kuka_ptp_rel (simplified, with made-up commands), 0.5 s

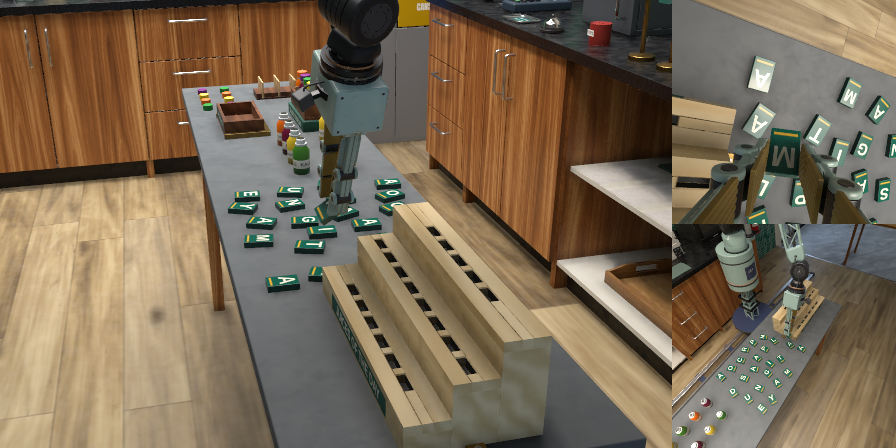R joints 21 47 106 -48 26 16, 754 -393 156, 4 -36 -93, 9 -93 36, 35. Torso joints 226. Camera 1034 858 642, -20 -90 -39, -97 23 -2

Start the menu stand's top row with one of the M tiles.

PTP_REL {A1 -5.69, A2 2.35, A3 -8.84, A4 13.69, A5 26.35, A6 -9.63}
GRIP(0.0)
